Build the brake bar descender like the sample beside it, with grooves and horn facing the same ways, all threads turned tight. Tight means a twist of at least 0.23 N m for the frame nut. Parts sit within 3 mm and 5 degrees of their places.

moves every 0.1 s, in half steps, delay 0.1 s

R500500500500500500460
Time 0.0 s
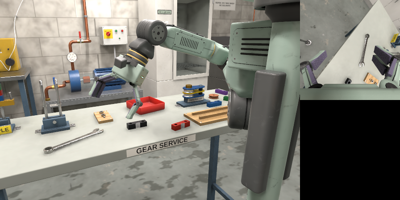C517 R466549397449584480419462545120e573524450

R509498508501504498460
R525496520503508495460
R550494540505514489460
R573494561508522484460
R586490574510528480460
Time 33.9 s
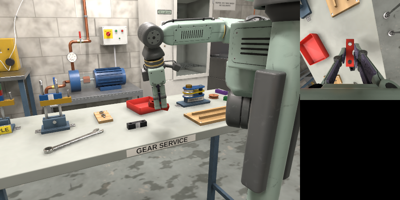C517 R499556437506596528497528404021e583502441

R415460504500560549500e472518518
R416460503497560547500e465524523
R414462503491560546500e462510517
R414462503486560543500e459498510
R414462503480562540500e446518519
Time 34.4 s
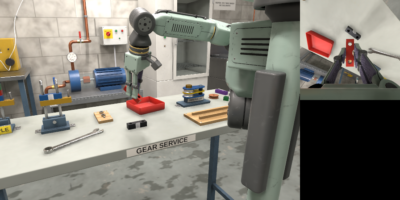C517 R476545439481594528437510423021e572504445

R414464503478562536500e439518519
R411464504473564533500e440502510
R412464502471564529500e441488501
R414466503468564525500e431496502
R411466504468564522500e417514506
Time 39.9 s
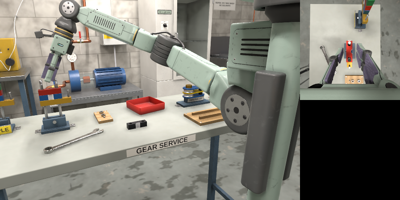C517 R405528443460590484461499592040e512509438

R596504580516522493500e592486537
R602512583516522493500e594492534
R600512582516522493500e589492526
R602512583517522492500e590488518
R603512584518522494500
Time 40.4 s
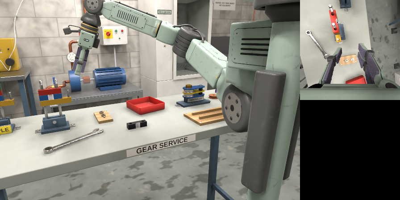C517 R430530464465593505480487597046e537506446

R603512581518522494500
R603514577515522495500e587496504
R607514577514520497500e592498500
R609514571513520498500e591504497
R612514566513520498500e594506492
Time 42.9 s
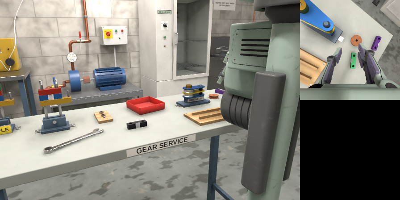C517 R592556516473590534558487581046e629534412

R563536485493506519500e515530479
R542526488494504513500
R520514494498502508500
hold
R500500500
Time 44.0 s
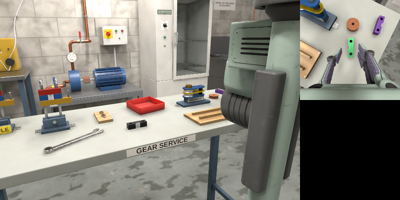C517 R604564513462587531562500579045e631540409

R491548511
R492548509500502500500
R497542505
R499534502e502510497
R500522500e502506497
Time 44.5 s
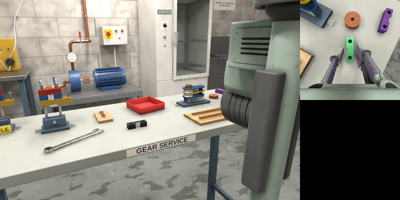C517 R603576515462587531563500578035e631546409

Re501502498
hold
R500498500500500500464
R500500500
hold
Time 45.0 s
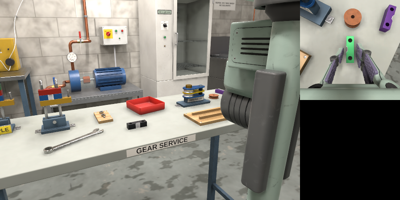C517 R602577515462587531563500578034e631546409

hold
hold
hold
hold
hold
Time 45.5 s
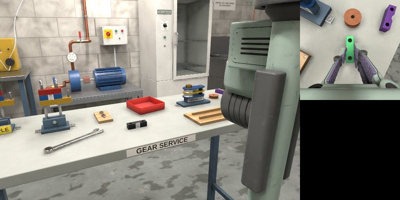C517 R602577515462587531563500578021e631546409

hold
hold
R500478500
R496456500
R476434497503498495500
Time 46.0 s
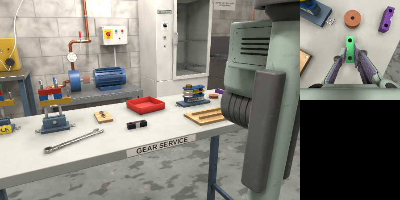C517 R602572515462587531563500578021e631544410

R454428495506494490500e499458506
R431426491508492486500e498454503
R416434488509492485500e495454504
R409438489510490483500e490454508
R409440489510490483500e485454517
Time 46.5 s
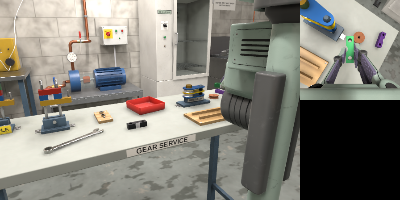C517 R584555513471589536556486581021e630532411

R407438488510490483500e479450522
R409440489510490483500e474444524
R410444487510490483500
R408444486509490485500
R404446484507490485500
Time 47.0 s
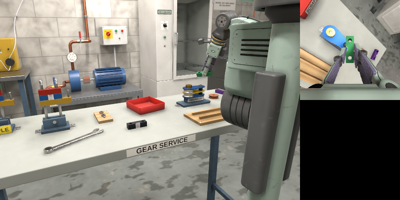C517 R559539509482589542545469584021e622518418

R402450480506488487500e452444532
R400458479506488490500
R398462475506488490500
R395466473505486491500e444460531
R396470471501486494500e441466532
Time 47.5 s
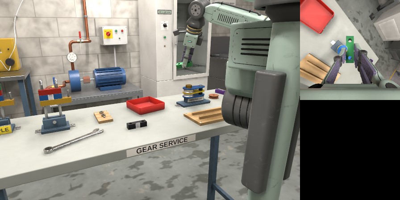C517 R534528504487589545533461586021e611508425

R399476469502486497500e441494543
R398480468501486498500e437502546
R396486467500486500500e439492535
R395490464500484500500e438486528
R395494461501484503500e438488525
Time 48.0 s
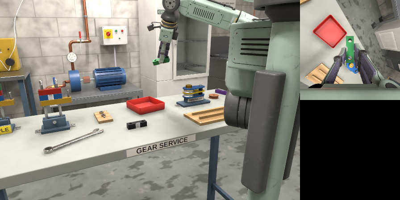C517 R504522494484589543519460590021e591502437

R393498460500484504500e436490524
R393498460497484505500e429508532
R398496459497484505500e424522536
R398500456495482504500e423518530
R397502454493482503500e423502519
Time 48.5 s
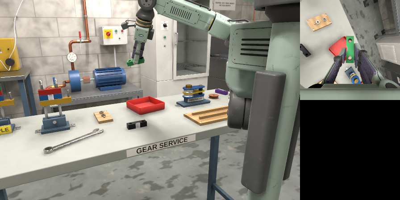C517 R475522483474589538506463593021e572504445

R403500455492482505500
R409500454491482504500
R417500456491484504500
R418502454488484504500e435502503
R420502454488484504500e434502500
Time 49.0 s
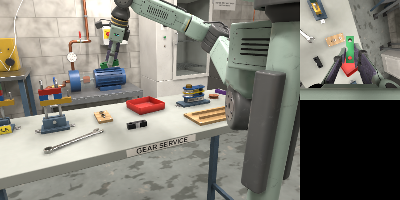C517 R450523471467591524492472596021e552505447

R422502455488484504500e436504498
R421504452485482505500
R423504450482482506500
R421504449482482506500
R423502450484484507500
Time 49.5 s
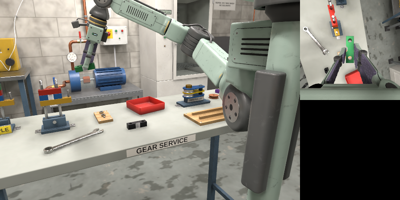C517 R429523458461592505477485596021e533508446

R424502449484482507500e432512484
R425504450484482507500e434510481
R426502452483484508500e435512479
R429504455483484508500e436514478
R450512467489488507500
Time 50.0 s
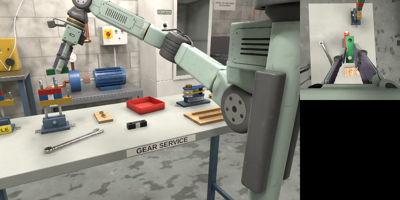C517 R409524445457589484462498593021e515511440

R470518480495494504500
R488512493498498503500
hold
hold
hold
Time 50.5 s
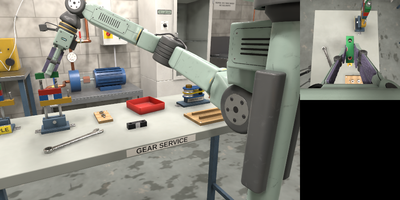C517 R405527442455587480460500592021e512514440

hold
R500506500
R500510500
R502512501
R502510501
R500506500
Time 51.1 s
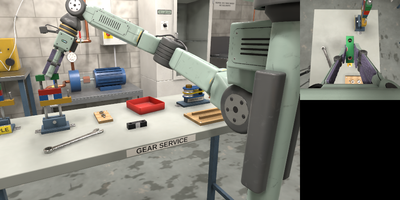C517 R405529442455587480460500592021e513515441

hold
hold
hold
R500512500
R500524500
R500532500
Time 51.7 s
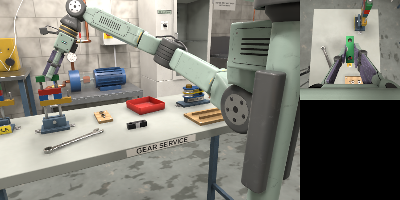C517 R405531442455587481460500592021e513517441

R500528500
R500522500
R502516501
R502508501
hold
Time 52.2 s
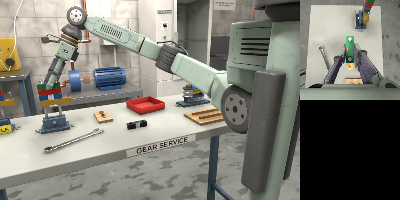C517 R405537442455587481460500592021e515520443

hold
R500506500501500498516
hold
hold
hold
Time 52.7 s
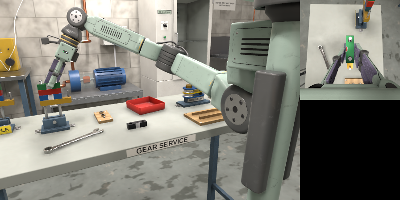C517 R405538442455587481460500592033e514521443

hold
hold
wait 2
R500488500
R500474500
R500460500e493472489
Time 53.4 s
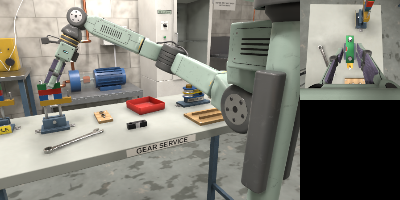C517 R405537442455587481460500592037e514520443

R500452500e492466486
R500458500
R498470499
R500486500
hold
